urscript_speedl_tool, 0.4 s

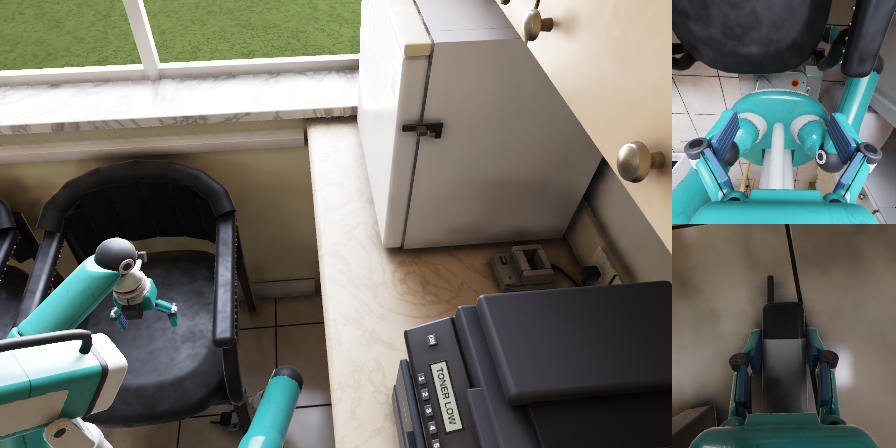R -351 1737 680, -64 77 2, 2 0 100, 46. L -406 967 587, 0 100 0, 100 0 9, 96. Camera 1755, 0 74 67, 100 0 0

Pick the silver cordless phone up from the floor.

speedl(in_tool([0.022, 0.013, -0.053, 0.00, 0.00, 0.00]), a=5) # right
rq_move(160) # right
speedl(in_tool([0.000, 0.000, 0.000, 0.00, 0.00, 0.00]), a=5) # left
rq_move(0) # left
